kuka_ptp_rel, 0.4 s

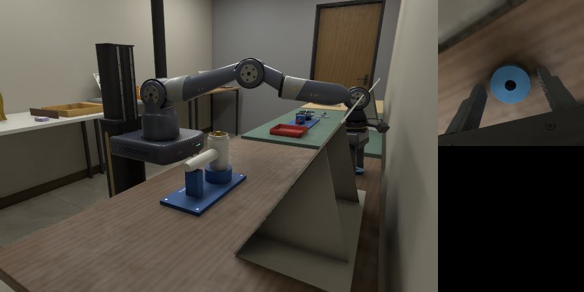R joints -12 82 15 -3 75 26, 763 140 869, 14 -3 -99, -23 -97 0, 65. Torso joints 530. Base. Camera 783 -797 1183, -48 83 -28, 87 50 0

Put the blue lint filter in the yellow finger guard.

PTP_REL {A1 -0.02, A2 -0.24, A3 0.54, A4 0.11, A5 -0.42, A6 0.04}
GRIP(26.8)
